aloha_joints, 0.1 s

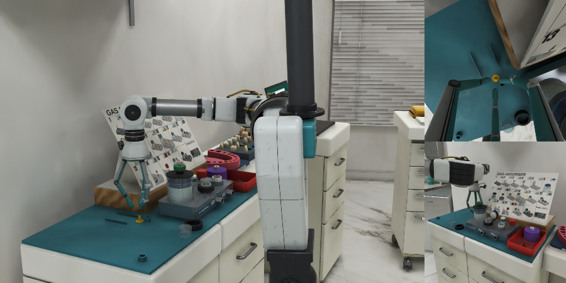R joints 64 74 -59 92 -98 93 -6, 498 -441 67, 0 0 -100, -93 -37 0, 22, tips 0 -17 199, 15 9 200, -15 9 199. Torso joints 322. Base. Camera -52 1101 665, 19 -95 -24, -98 -20 -1
[1.121, 1.285, -1.028, 1.598, -1.712, 1.629, -0.104, 0.13, 0.000, -0.017, 0.199, 0.015, 0.009, 0.200, -0.015, 0.009, 0.199, 0.322, 0.000, 0.000, 0.000]

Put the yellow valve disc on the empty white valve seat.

[1.091, 1.291, -1.039, 1.606, -1.717, 1.590, -0.098, 0.13, 0.000, -0.017, 0.199, 0.015, 0.009, 0.200, -0.015, 0.009, 0.199, 0.322, 0.000, 0.000, 0.000]
